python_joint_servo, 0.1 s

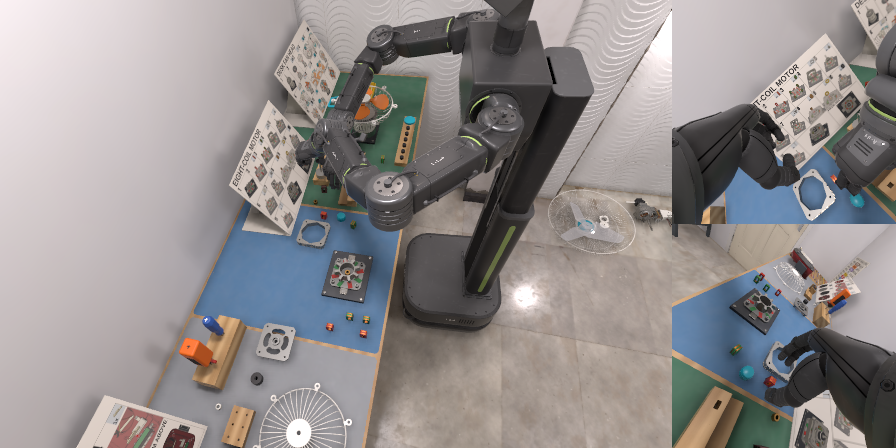R joints 76 18 -105 85 87 -33 -16, 485 68 161, 1 1 -100, 17 99 1, 41, tips 13 13 105, 20 67 106, 5 66 105, -8 34 56, -18 33 51. L joints 93 50 -101 111 61 -53 61, 543 128 310, -3 -14 -99, -97 25 0, 12, tips 14 -22 90, 15 -56 92, 5 -37 62, -8 -34 55, -18 -34 49. Torso joints 861. Base. Camera 274 895 1127, 16 -55 -82, -98 -15 -9
right.servo_j([1.332, 0.319, -1.831, 1.491, 1.525, -0.579, -0.274])
right.gripper.move(0.041)
right.move_thumb(0.013, 0.013, 0.105)
right.move_index(0.020, 0.067, 0.106)
right.move_middle(0.005, 0.066, 0.105)
right.move_ring(-0.008, 0.034, 0.056)
right.move_little(-0.018, 0.033, 0.051)
left.servo_j([1.623, 0.869, -1.754, 1.943, 1.068, -0.921, 1.065])
left.gripper.move(0.012)
left.move_thumb(0.014, -0.022, 0.090)
left.move_index(0.015, -0.056, 0.092)
left.move_middle(0.005, -0.037, 0.062)
left.move_ring(-0.008, -0.034, 0.055)
left.move_little(-0.018, -0.034, 0.049)
torso.move(0.861)
base.move(0.000, 0.000, 0.000)

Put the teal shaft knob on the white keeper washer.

right.servo_j([1.332, 0.324, -1.831, 1.495, 1.524, -0.577, -0.275])
right.gripper.move(0.042)
right.move_thumb(0.013, 0.012, 0.105)
left.servo_j([1.624, 0.866, -1.754, 1.944, 1.066, -0.924, 1.069])
left.gripper.move(0.011)
left.move_index(0.015, -0.056, 0.091)
left.move_ring(-0.008, -0.034, 0.056)
base.move(0.006, 0.001, 0.062)
